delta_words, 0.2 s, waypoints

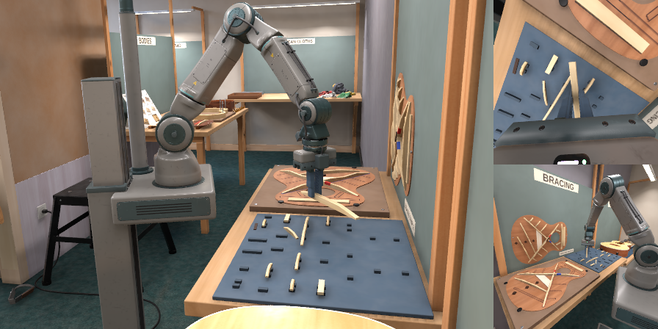R 178 379 1201, 1 100 0, 91 -1 42, 12. Base. Camera 482, -1 24 97, 100 3 0

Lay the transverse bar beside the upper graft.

R left 3 away 36 ccw 9 close 4
